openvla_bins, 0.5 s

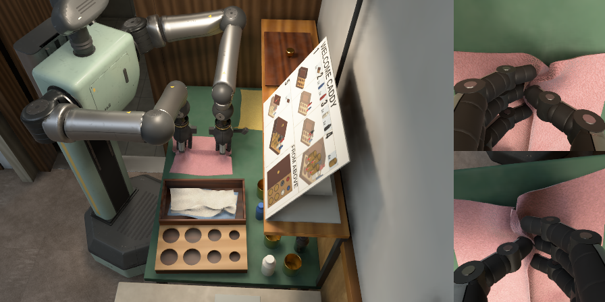R -174 -13 1574, -2 61 79, 6 -79 61, 0, tips 0 -6 142, 23 1 143, 0 11 146, -23 6 144. L -15 -5 1570, 0 61 79, -5 79 -61, 0, tips 0 5 142, 23 -3 143, 0 -11 147, -23 -2 144. Base. Camera 2065, 0 -62 -78

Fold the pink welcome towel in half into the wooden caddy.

129 123 122 128 128 128 0 128 128 128 128 128 128 128 128 128 128 127 128 128 123 123 128 128 128 0 128 126 127 128 129 128 128 130 128 128 129 128 128 128 128
